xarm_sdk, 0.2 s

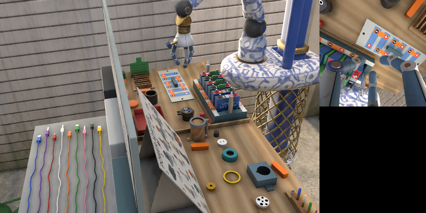R 461 148 166, 1 0 -100, 2 -100 0, 34, tips 0 -25 146, 21 13 146, -21 12 146. Base. Camera 785 1513 838, -12 -83 -54, -98 18 -5
arm.set_servo_cartesian([460.8, 147.6, 165.5, 180.0, -0.7, 1.0])
arm.set_gripper_position(200)
arm.move_thumb(0.0, -25.1, 146.4)
arm.move_index(21.4, 12.6, 146.2)
arm.move_middle(-21.0, 12.3, 146.2)
base.move(0.0, 0.0, 0.0)

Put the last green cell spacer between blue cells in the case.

arm.set_servo_cartesian([500.7, 99.6, 165.3, 179.6, -1.0, 1.0])
arm.set_gripper_position(202)
arm.move_thumb(0.0, -25.2, 146.4)
arm.move_index(21.5, 12.6, 146.2)
arm.move_middle(-21.2, 12.2, 146.2)
base.move(-0.1, -0.1, 0.0)
